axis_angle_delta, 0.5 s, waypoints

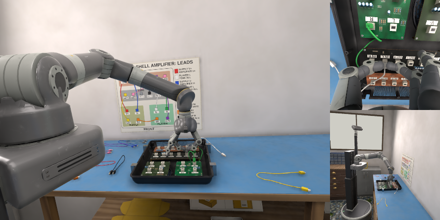R 660 -67 53, 0 1 -100, -37 93 1, 4, tips 0 -15 158, 30 95 176, 0 13 160, -30 95 176. Base. Camera -128 -424 437, 85 50 -19, 49 -87 -8

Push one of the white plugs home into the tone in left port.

position: -0.1 0.1 -1.0; rotation: 0.11 0.99 0.00 0.5; gripper: 0.0; thumb: 0.0 1.8 -1.2; index: 0.0 0.0 0.1; middle: 0.0 -2.7 -1.9; ring: 0.0 -0.1 0.0
base: 0.0 0.0 0.0
